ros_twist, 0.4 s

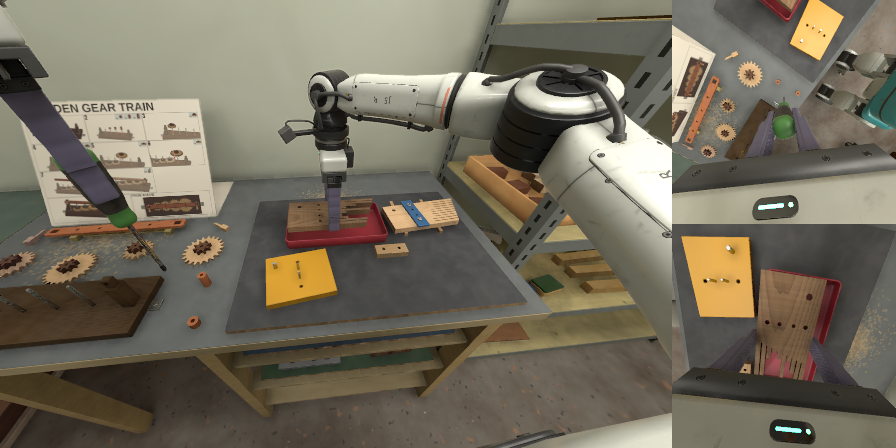R 581 -110 85, -1 1 -100, 99 -12 -1, 96. L 458 216 277, 0 0 -100, -82 -58 0, 31. Base. Camera 153 -19 425, 74 -17 -65, -23 -97 0

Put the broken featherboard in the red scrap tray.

right_twist: {linear: {x: 0.038, y: -0.019, z: -0.031}, angular: {x: 0.00, y: 0.00, z: -0.02}}
right_gripper: {position: 0.086}
left_twist: {linear: {x: 0.000, y: 0.000, z: 0.000}, angular: {x: 0.00, y: 0.00, z: 0.00}}
left_gripper: {position: 0.000}
cmd_vel: {linear: {x: 0.000, y: 0.000}, angular: {z: 0.000}}
